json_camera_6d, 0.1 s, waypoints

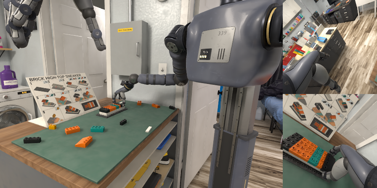R -162 72 1167, -8 98 19, -86 -16 49, 59, tips 15 10 124, 24 84 126, 6 84 125, -10 43 56, -22 42 51. L -124 -86 263, -2 98 21, 84 -10 54, 96, tips 15 12 123, 21 -106 124, 4 -106 125, -13 -107 122, -28 -104 102. Base. Camera 371, 2 -98 -21
{"right": {"position": [-0.162, 0.072, 1.167], "rotation": [-0.509, 0.122, -0.852, -0.857, -0.163, 0.488], "gripper": 0.059, "thumb": [0.015, 0.010, 0.124], "index": [0.024, 0.084, 0.126], "middle": [0.006, 0.084, 0.125], "ring": [-0.010, 0.043, 0.056], "little": [-0.022, 0.042, 0.051]}, "left": {"position": [-0.124, -0.086, 0.263], "rotation": [-0.545, -0.185, 0.818, 0.838, -0.100, 0.536], "gripper": 0.096, "thumb": [0.015, 0.012, 0.123], "index": [0.021, -0.106, 0.124], "middle": [0.004, -0.106, 0.125], "ring": [-0.013, -0.107, 0.122], "little": [-0.028, -0.104, 0.102]}, "base": [0.000, 0.000, 0.000]}

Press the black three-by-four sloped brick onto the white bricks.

{"right": {"position": [-0.165, 0.074, 1.166], "rotation": [-0.511, 0.152, -0.846, -0.859, -0.136, 0.494], "gripper": 0.045, "thumb": [0.016, 0.016, 0.124], "index": [0.023, 0.079, 0.125], "middle": [0.006, 0.080, 0.125], "ring": [-0.010, 0.042, 0.058], "little": [-0.022, 0.042, 0.052]}, "left": {"position": [-0.125, -0.085, 0.263], "rotation": [-0.545, -0.184, 0.818, 0.838, -0.100, 0.536], "gripper": 0.096, "thumb": [0.015, 0.012, 0.123], "index": [0.021, -0.106, 0.124], "middle": [0.004, -0.106, 0.125], "ring": [-0.013, -0.107, 0.122], "little": [-0.028, -0.104, 0.102]}, "base": [0.000, 0.000, 0.000]}
